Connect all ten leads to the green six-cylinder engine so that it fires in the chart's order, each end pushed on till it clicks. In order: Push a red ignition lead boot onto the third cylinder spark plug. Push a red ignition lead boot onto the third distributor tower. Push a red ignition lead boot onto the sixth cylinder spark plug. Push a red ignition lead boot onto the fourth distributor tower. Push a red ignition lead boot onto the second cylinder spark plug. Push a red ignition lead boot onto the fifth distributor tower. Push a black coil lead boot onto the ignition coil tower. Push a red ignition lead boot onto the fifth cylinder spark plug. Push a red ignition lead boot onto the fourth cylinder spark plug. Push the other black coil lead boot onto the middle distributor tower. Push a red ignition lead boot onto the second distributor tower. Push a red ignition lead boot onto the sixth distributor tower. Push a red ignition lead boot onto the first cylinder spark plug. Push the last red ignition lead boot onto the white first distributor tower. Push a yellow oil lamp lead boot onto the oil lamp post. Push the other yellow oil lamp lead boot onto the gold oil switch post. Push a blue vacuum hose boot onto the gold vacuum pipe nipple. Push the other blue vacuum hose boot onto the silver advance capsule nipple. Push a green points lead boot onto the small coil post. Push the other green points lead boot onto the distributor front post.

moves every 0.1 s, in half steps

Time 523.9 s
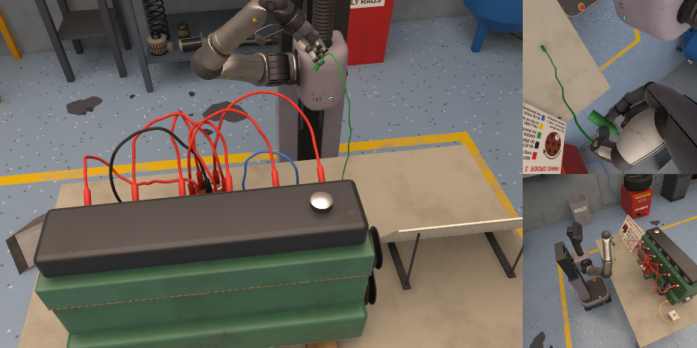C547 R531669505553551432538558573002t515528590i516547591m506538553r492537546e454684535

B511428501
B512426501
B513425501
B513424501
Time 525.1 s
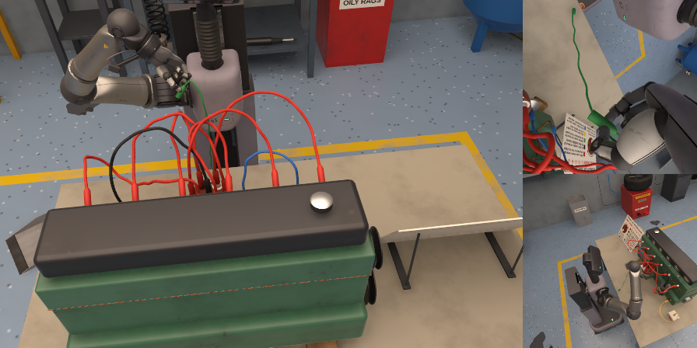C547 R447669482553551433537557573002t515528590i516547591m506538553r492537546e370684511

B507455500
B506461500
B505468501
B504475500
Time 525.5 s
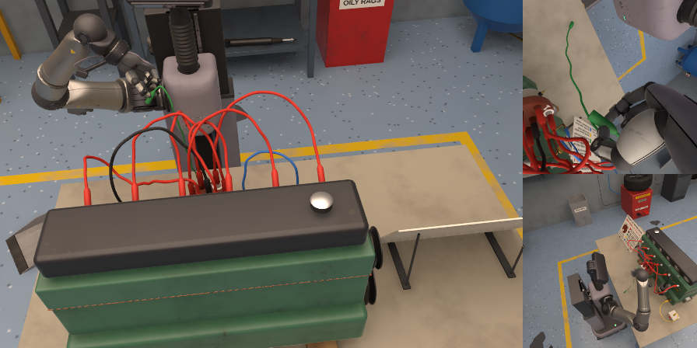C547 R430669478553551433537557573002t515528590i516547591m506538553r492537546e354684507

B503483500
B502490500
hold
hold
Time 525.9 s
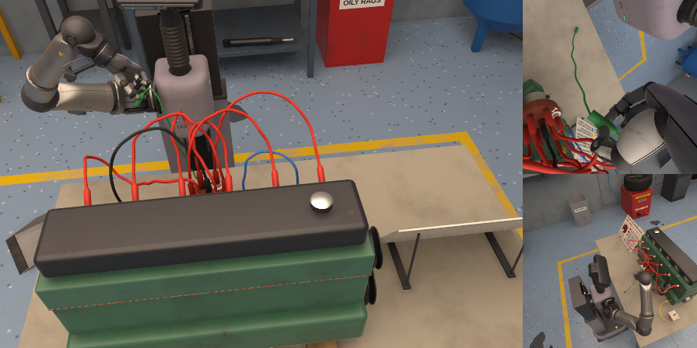C547 R426669476553551433537557573002t515528590i516547591m506538553r492537546e349684506

hold
hold
hold
hold
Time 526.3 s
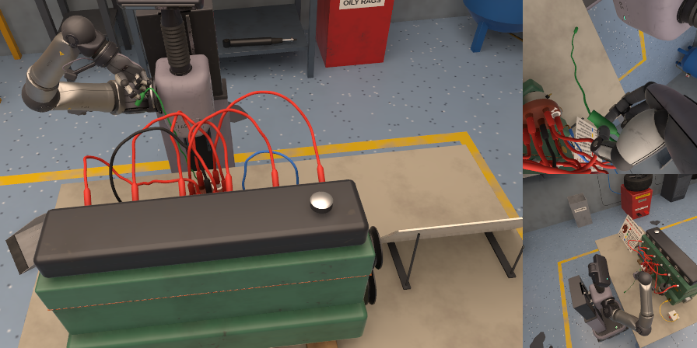C547 R426669476553551433537557573002t515528590i516547591m506538553r492537546e349684506

R500498506488494510500
R496498510475488518500
R492498515466484526500
R489498517463482526500
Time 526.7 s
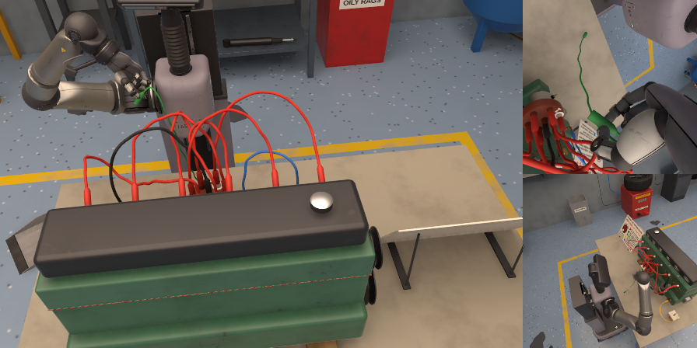C547 R425669477553549431529566569002t515528590i516547591m506538553r492537546e350683506

R484506515467484521500
R476516511478486512500
R462532503496490499500
R450548498513492485500
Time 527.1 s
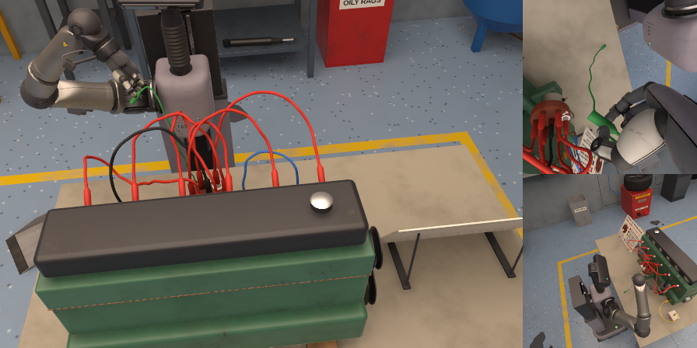C547 R423670479554543428518577560002t515528590i516547591m506538553r492537546e347684508

R440562494527496473500
R436568493535498467500
R434572492539500466500
R434572492539500466500
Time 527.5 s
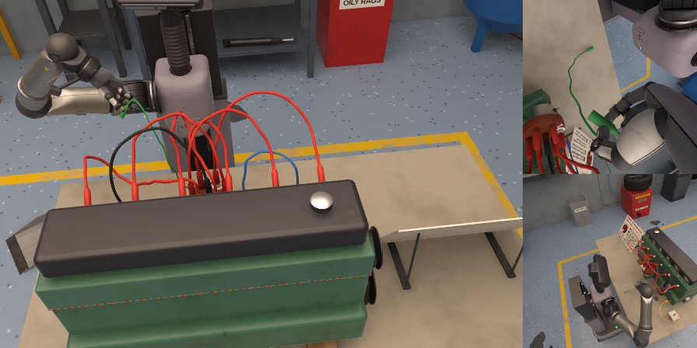C547 R412681478563545436528563572002t515528590i516547591m506538553r492537546e337697514

R434572492539500466500
R434574492542498465500
R433574493542498465500
R433574490544498467500
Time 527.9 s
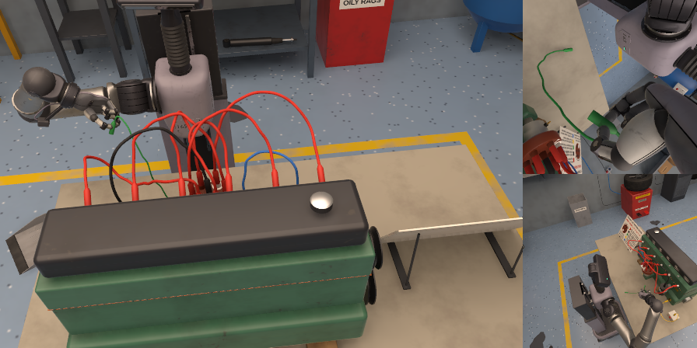C547 R402692477572545447537540584002t515528590i516547591m506538553r492537546e329708524

R433572490542500468500
R434572489544500470500
R438570482541500473500
R445564466537500474500
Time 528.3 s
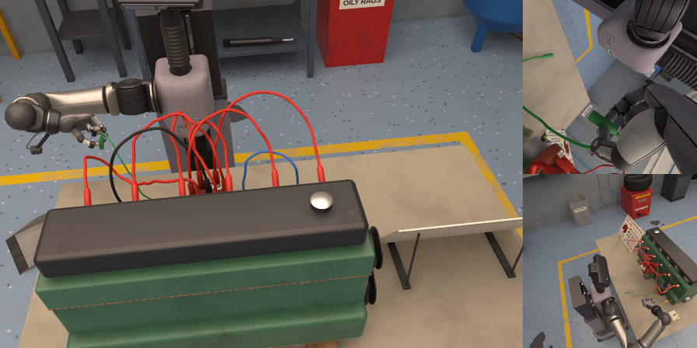C547 R392704476579543457542513590002t515528590i516547591m506538553r492537546e326715533

R457552437527500482500
R473540408519500488500t500506498
R493526386
R511516375t500508497i502492495
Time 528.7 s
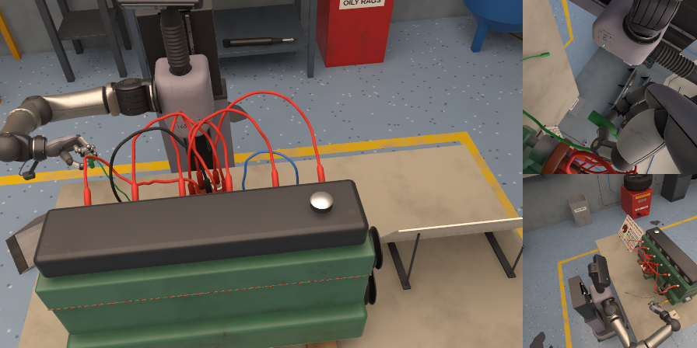C547 R386711465584541463542497591002t515527590i516547591m506538553r492537546e328715526

R531504380t501510496i502491495e547484392
R549498390t501511495i502490494e553488394
R561492404t502512494i501488492
R568488416t502514493
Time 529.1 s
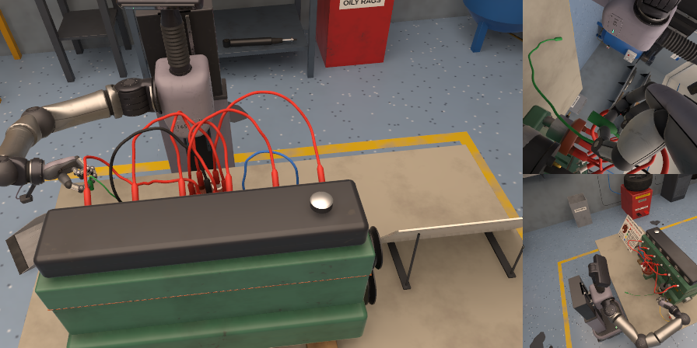C547 R390712449584541464541497591001t514528590i516546591m506538553r492537546e336712510

R569486430i503487492
R567486442
R559486453t502512494i503488493
R553488462t501508497i502492496
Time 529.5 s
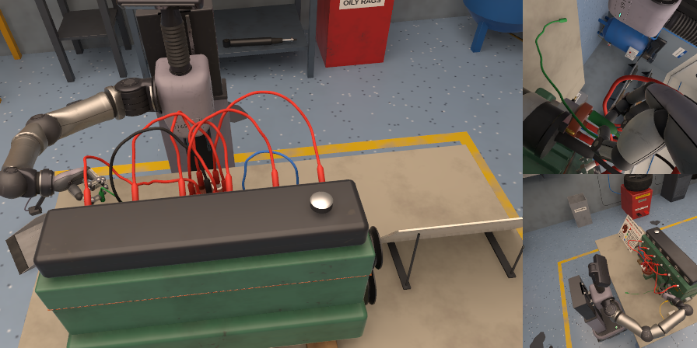C547 R401710437584541463541497591001t515528590i516546591m506538553r492537546e344710499

R545492468t501506498i501494497
R537494474i501494496
R526496483
Rt501507497
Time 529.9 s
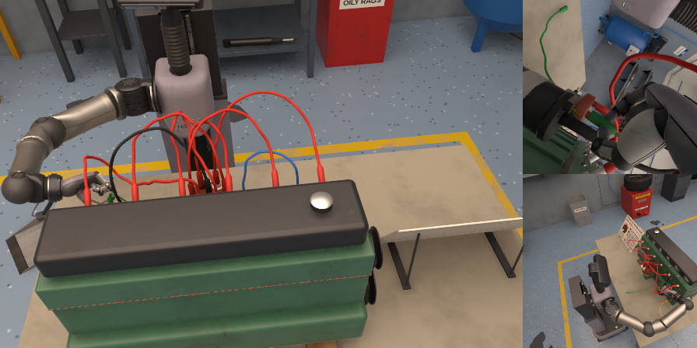C547 R407709432583541463542497591002t515528591i516547591m506538553r492537546e348709495

R507498498
hold
hold
hold
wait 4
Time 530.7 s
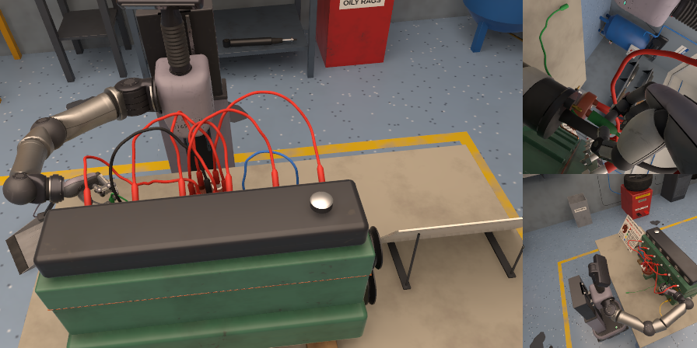C547 R408709431583541463542497591002t515528591i516547591m506538553r492537546e349709494

R501502501497500486500
R501506501497500473500t501508496
R501510501496502466500
R501512501497502470500
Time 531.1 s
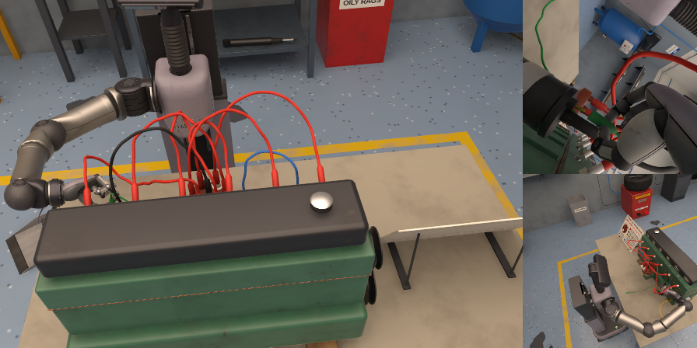C547 R408710431588530462541493591002t515528590i515547591m506538553r492537546e347711495

R501512501496502480500
R501514501
R501514501
R501516501500500497500
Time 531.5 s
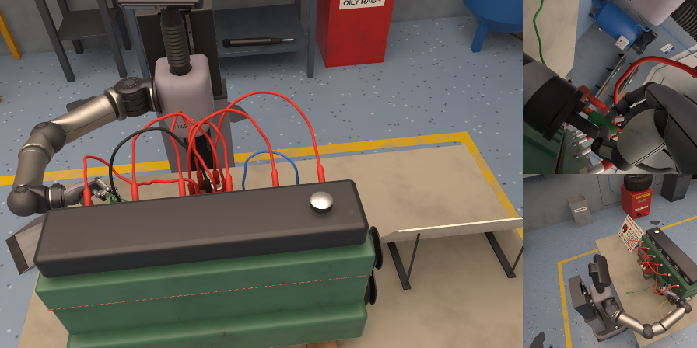C547 R408711431589524461542492591002t515528590i515547591m506538553r492537546e346714496

R501516501
R503516503
R501518501t503509496i502491495
R501518501t503510495i502490494
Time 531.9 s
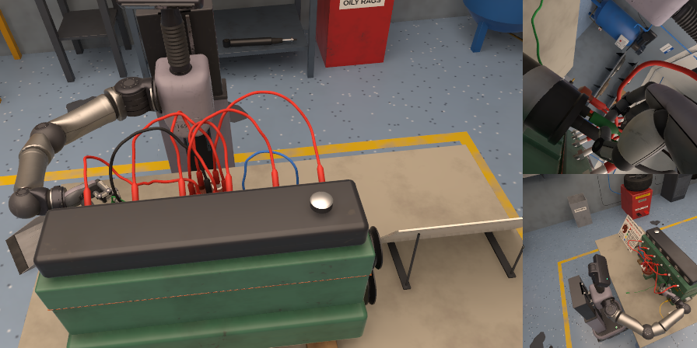C547 R408713432589523461542492591001t514528590i516547591m506538553r492537546e345715497

R503522500t503512494i502488493
R503524500t504513493i502487492
Rt504515492i501486491
Rt505515492
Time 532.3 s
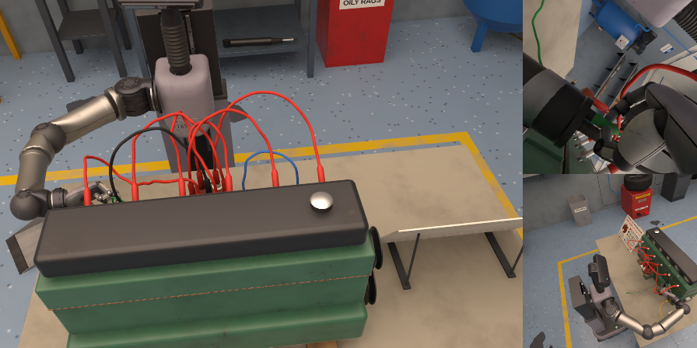C547 R408715431589522461542492591001t512529590i516547591m506538553r492537546e345716497

hold
hold
hold
hold
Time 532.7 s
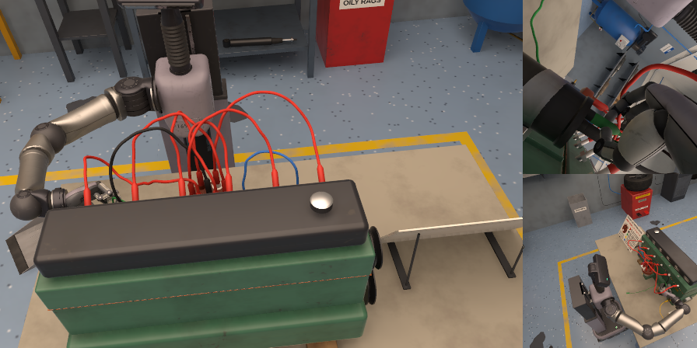C547 R408715431589522461542492591001t512529590i516547591m506538553r492537546e345716497

R503508500
R503502500
R503494500t507516492
R503490500
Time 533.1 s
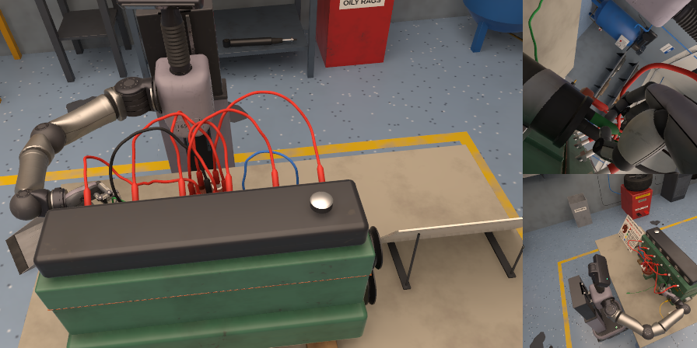C547 R408714431589523461542491591001t514529590i516547591m506538553r492537546e345716497

R503490500
hold
Rt503511494i501489494
Rt502509495i501491495
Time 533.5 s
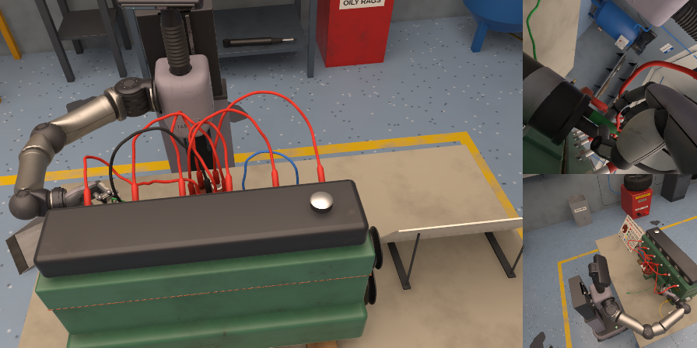C547 R408714431589523461541491591001t516528590i518547592m506538553r492537546e346715497

Rt502508496i500492496
Rt502507497i500493496
Rt502509496
Rt501508497i501494497
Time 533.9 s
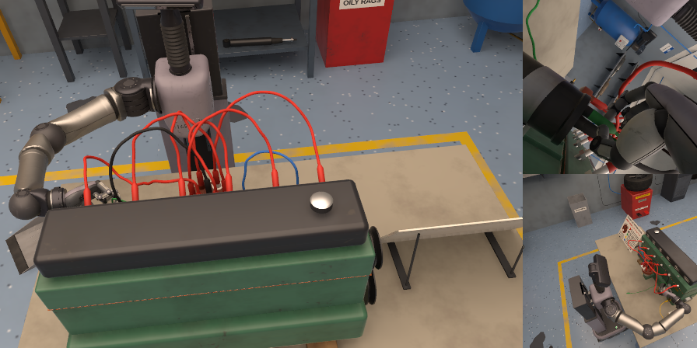C547 R408714431589523461541491591002t516528590i517547592m506538553r492537546e346715497

Rt500503499i499497499
Rt500499500i499500500
Rt500498500i499502500
Rt500497500i499503499
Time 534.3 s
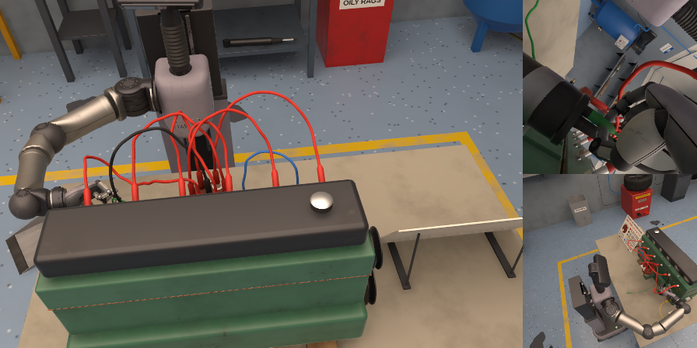C547 R408713431589523461541491591004t516526591i515548592m506538553r492537546e346715497

Rt500496500i499504499
Rt499491500i499511500m500499504r500499504
Rt498494500i499509500m500500505
Rt498498500m500500505r500499504
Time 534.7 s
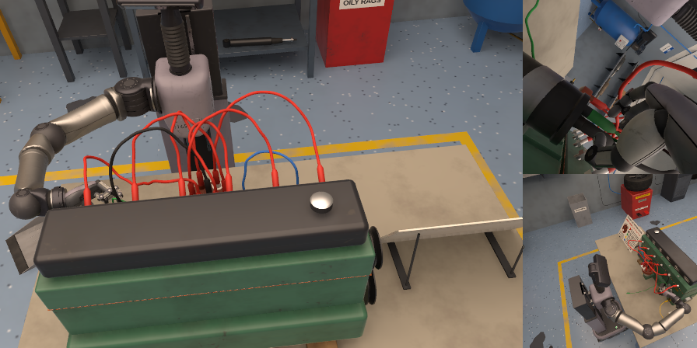C547 R408713431589523461541491591016t515518591i514558592m506537556r492536550e346715497

Rm500500505r500499505
Rm500500504
Rm500499504r500499504
R500498503
R499498504
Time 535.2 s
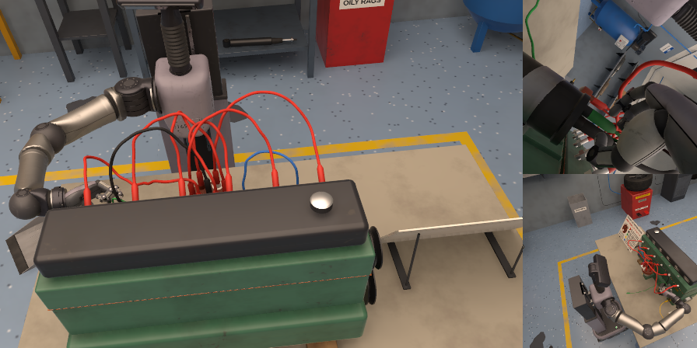C547 R408713431589523461541491591015t514520591i514559591m505536562r492534555e346715497

R495498506
R486498509
R474498517
R456500528
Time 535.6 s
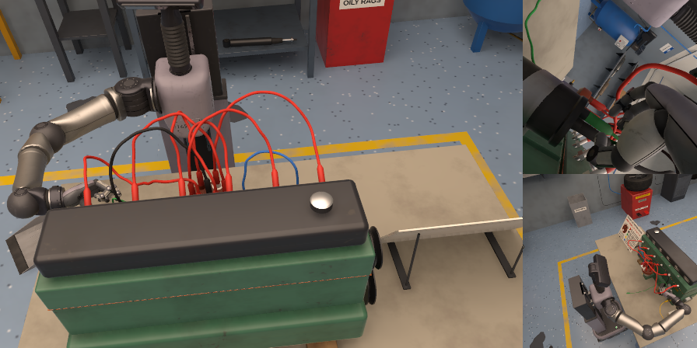C547 R406713432589523461542491591015t514520591i514559591m505536562r492534555e344715498

R441502541
R429506560
R423510579
R424518596
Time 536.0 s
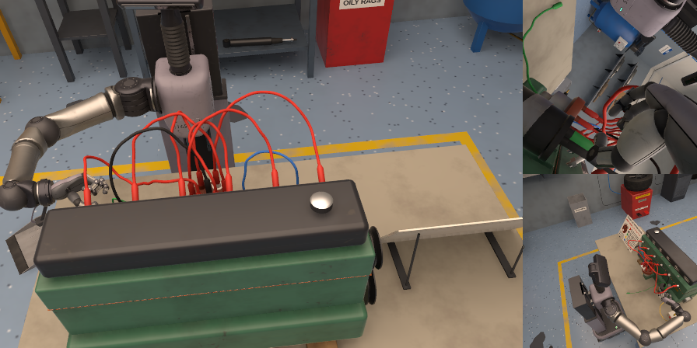C547 R396714440589523461542491590015t514520591i514559591m505536562r492534555e338716506

R432524611
R448534623
R465540630501498501500
R479544624506498503500
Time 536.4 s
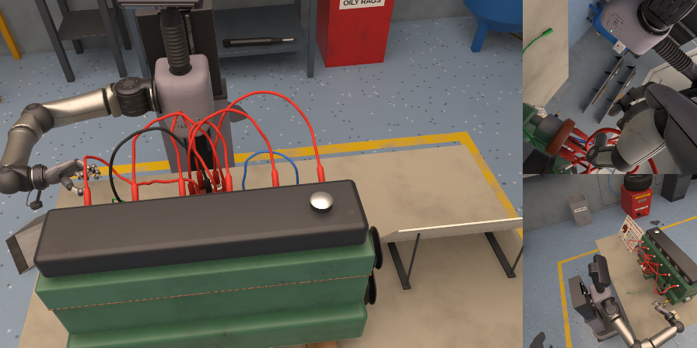C547 R386719457589523461542491590015t514520591i514559591m505536562r492534555e329717524

R488546608512500505500
R491542575522500509500
R492538544532502513500
R489534517542504516500
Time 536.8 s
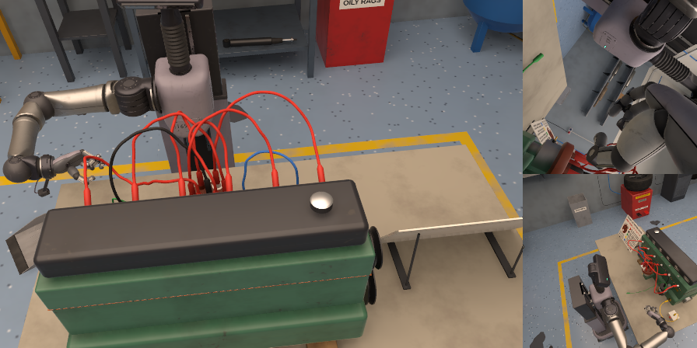C547 R384726472588530463543485589015t514520591i514559591m505536562r492534555e326718538

R489532501546506518500
R487532494550508519500
R490532491549508520500
R490532491549510520500
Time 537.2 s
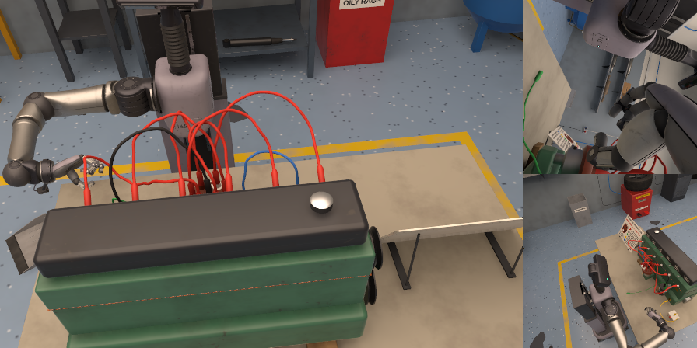C547 R382732472583546469548467581015t514520591i514559591m505536562r492534555e326718537

R490532491548510522500
R488530489548512522500
R488530489546514523500
R488530489546516523500
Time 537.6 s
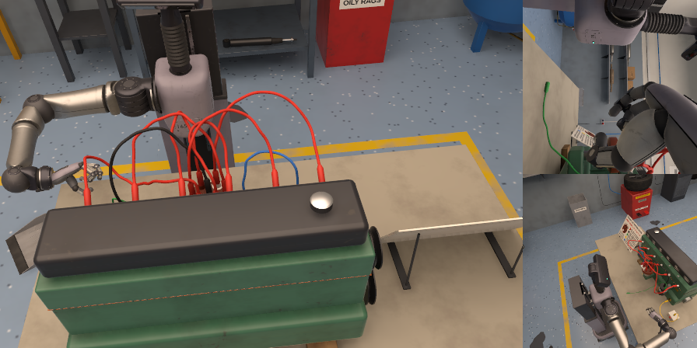C547 R380737470575562479557454568015t514520591i514559591m505536562r492534555e326718534

R488530489545518525500
R490532491545518525500
R491530489541516524500
R494522492531512517500
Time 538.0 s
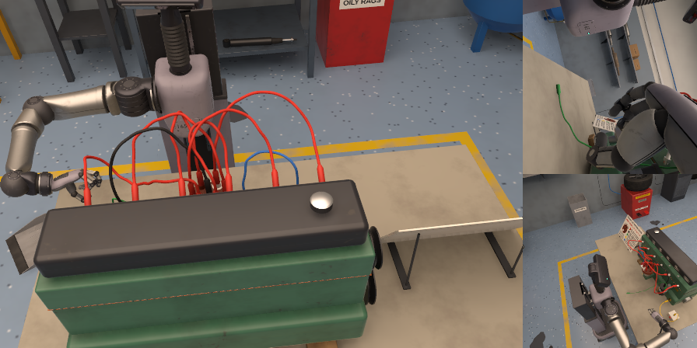C547 R377743469565575489569448550015t514520591i514559591m505536562r492534555e326718532

hold
hold
hold
hold
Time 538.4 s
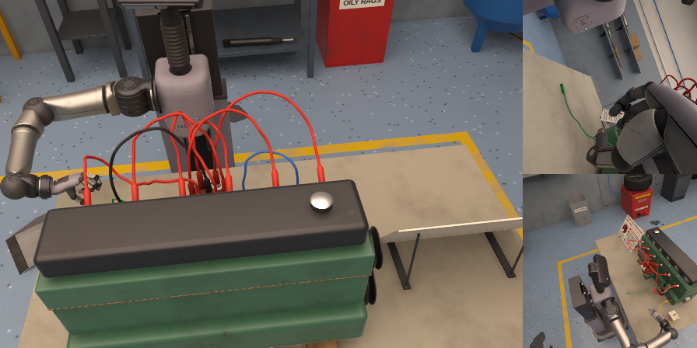C547 R377744468561579493573447544015t514520591i514559591m505536562r492534555e327719531

hold
B500503500
B498511500
B496523500
B494536500
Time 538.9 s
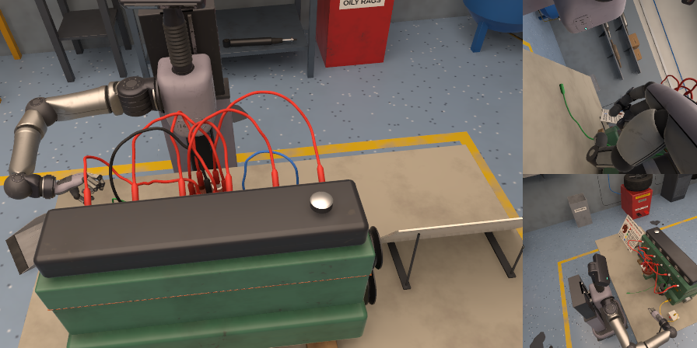C547 R380745469562578493573447544015t514520591i514559591m505536562r492534555e331719532

B493547499
B492556499
B491563499
B490567500
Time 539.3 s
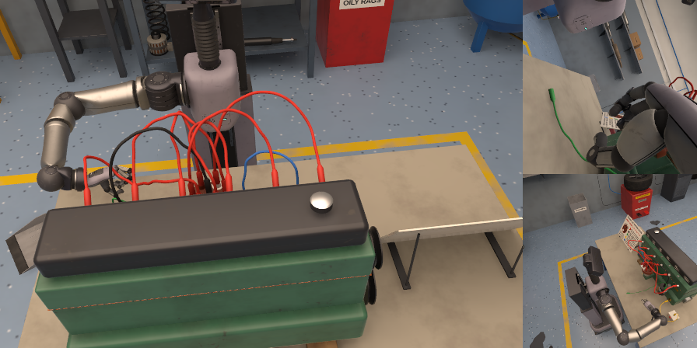C547 R402744475562578493573447544015t514520591i514559591m505536562r492534555e352718538

B489568500
B489566500
R499500501 B490562499
B492556499
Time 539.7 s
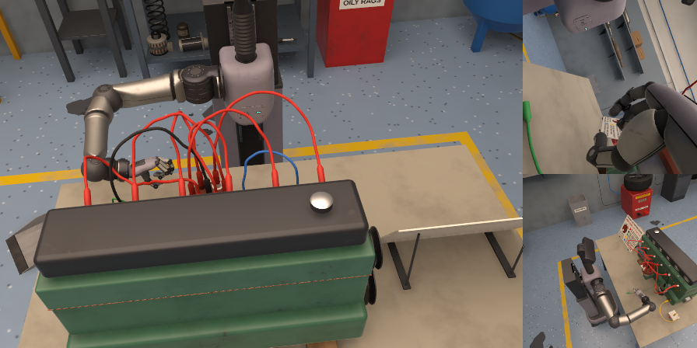C547 R429744483561579492573447544015t514520591i514559591m505536562r492534555e379719546

B493548499
B494538500
B496526500
B498513500
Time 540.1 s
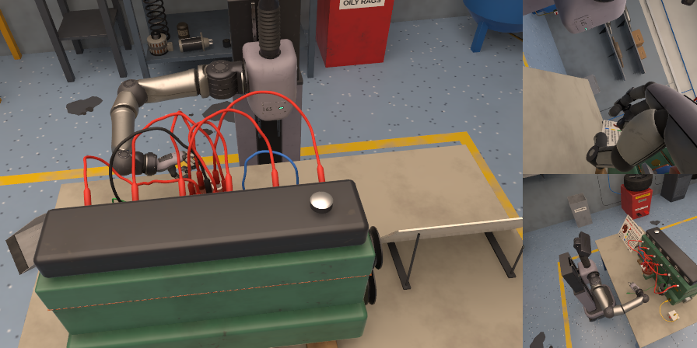C547 R445744487561579492573447543015t514520591i514559591m505536562r492534555e395719550

hold
hold
hold
hold
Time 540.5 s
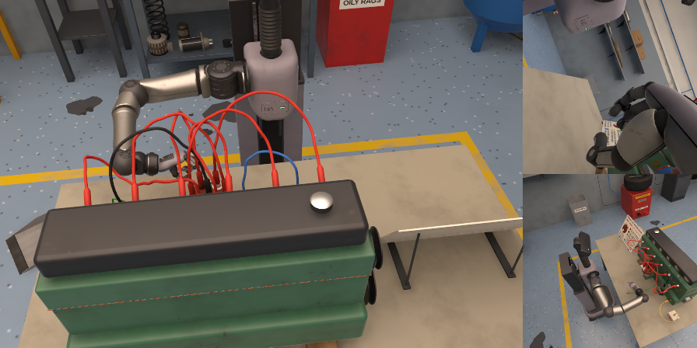C547 R445744487562578492573447543015t514520591i514559591m505536562r492534555e395719550

R501506499510506509500
R497516494521512516500
R494524492531518523500
R494528492535520527500
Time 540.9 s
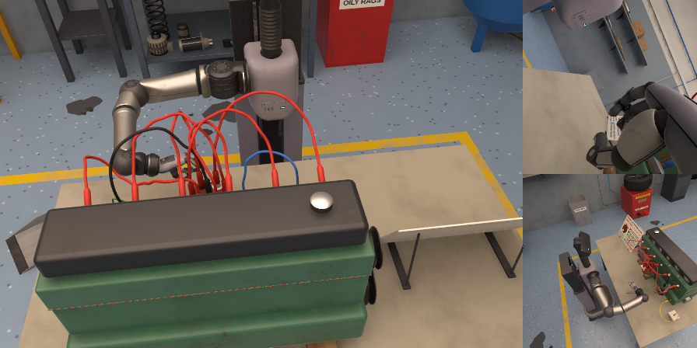C547 R445746487556583496578448536015t514520591i514559591m505536562r492534555e396719550

R493528493535520527500
R493530493535522527500
R494530492534522528500
R494530492533522530500
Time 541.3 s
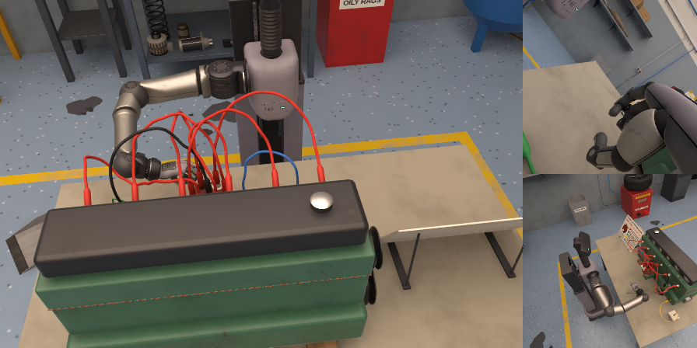C547 R443751486544589507588455517015t514520591i514559591m505536562r492534555e396719548

R494528492531522531500
R494528492531522531500
R494530492530524533500
R494530492530524533500
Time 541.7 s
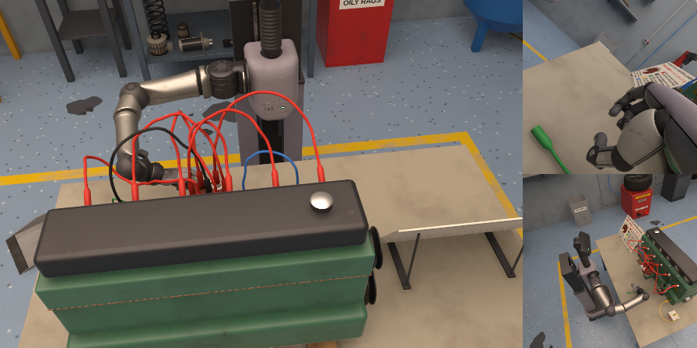C547 R441756485531593518595469499015t514520591i514559591m505536562r492534555e396719547

R494530492528524534500
R494530492527524536500
R494530492527524536500
R495528493523522534500
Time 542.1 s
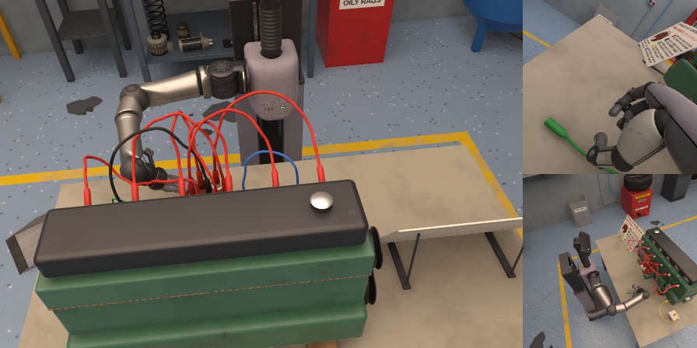C547 R439761484517594530598488483015t514520591i514559591m505536562r492534555e397719544

R497520494517516526500
hold
R500504500
hold
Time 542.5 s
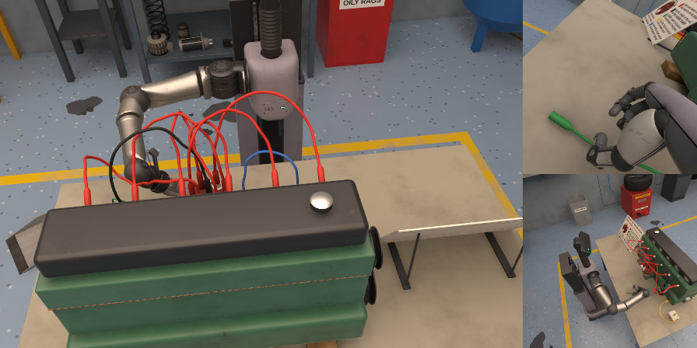C547 R439764483509593536597500476015t514520591i514559591m505536562r492534555e398719543

hold
hold
R505512515t500502500i500499500
R507526531t500504499i500496499m500500498r500500498
R511538545t500501500i500499500m499500500r500499500
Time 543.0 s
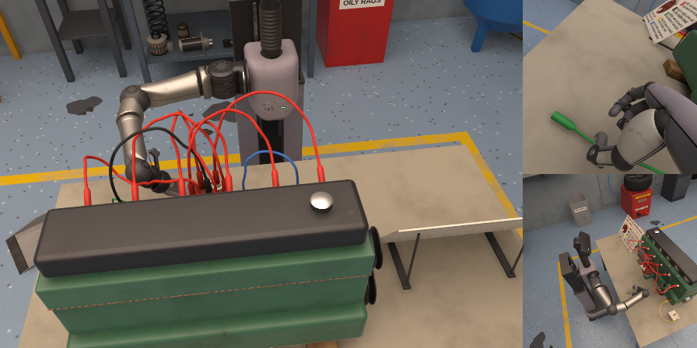C547 R439765485508593536597501476013t514521591i514558591m506536562r492534555e397719544

R512542549499500499500t500503499i500497499m500500499r500500499
R514542548t500499500i500501500m500500501r500500501
R512542543r500500501
R509536532i500501501
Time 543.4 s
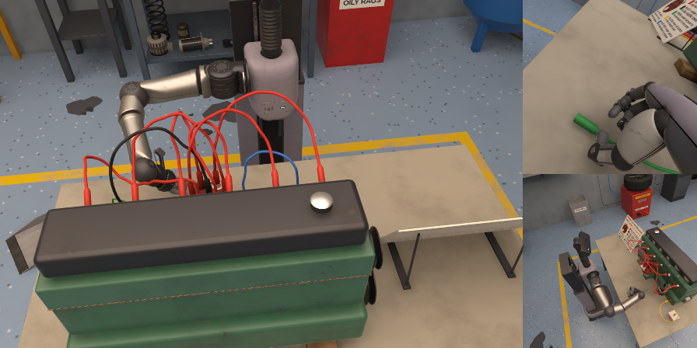C547 R441772492509593536597500476012t514522590i514557591m505536562r492534555e396719550

R505530521
R505524510
R504522504
hold
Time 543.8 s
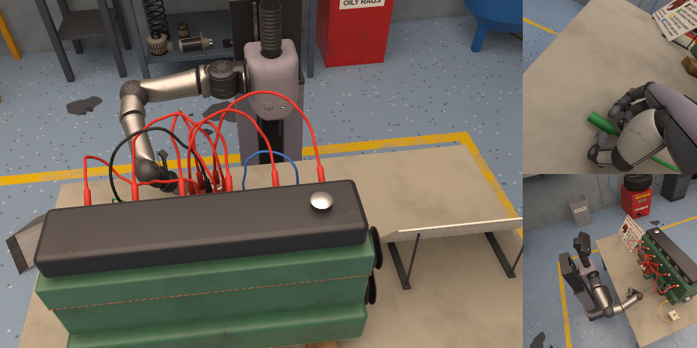C547 R441777495509593536597500476013t514521590i514557592m505536562r492534555e395720551

R501508501
hold
hold
Rt500504500i500496500
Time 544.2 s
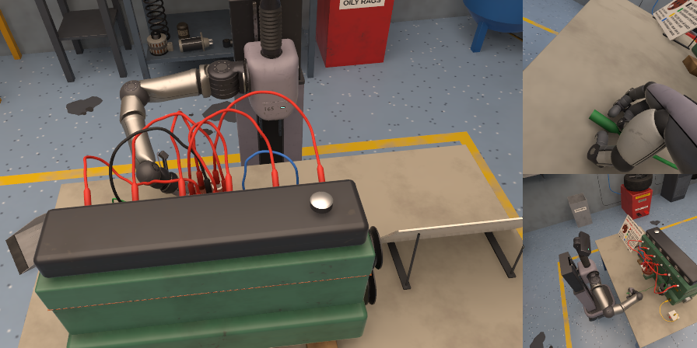C547 R441777495509593536597500476013t514521590i514557591m505536562r492534555e395720551

Ri500495500
Rt500504500
Ri500495500
Rt500502500i500495500
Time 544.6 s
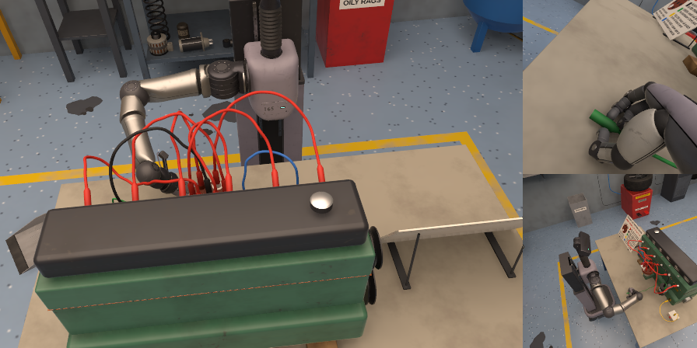C547 R441777495509593536597500476006t515525590i515551591m505536562r492534555e395720551

hold
Rt500503500i501495500
Ri500499500
Rt500499500
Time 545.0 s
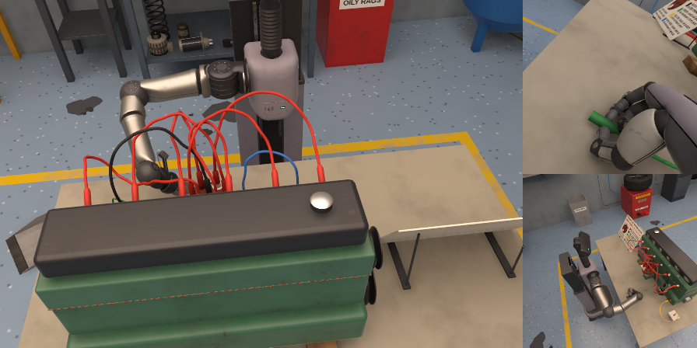C547 R441777495509593536597500476003t515527590i515548592m505536562r492534555e395720551

Rt500502499i500497498m500500498r500500498
Rm500500497
Rt501503499i501496498r500500497
Rt500504499m500500497
Rt500503499i500497499m500500497r500500498
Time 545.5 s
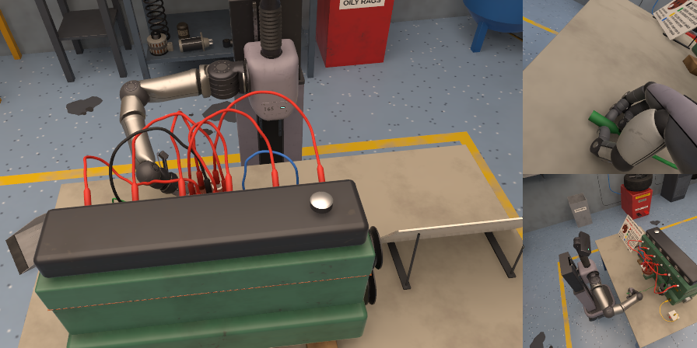C547 R441778495509593536597500476002t515527590i516548591m505536558r492534552e395720551

Rt500502500i500498500r500500498
Rr500501498
hold
hold
R501494499t500503499i500497499
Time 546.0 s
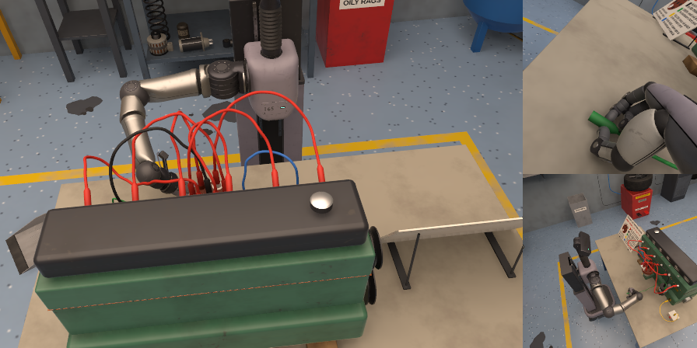C547 R441777495509593536597500476002t515527590i515547592m505536557r492535550e395720551

R501486499m500501499
R501478499r500501499
R501474501
R501480501m500500501
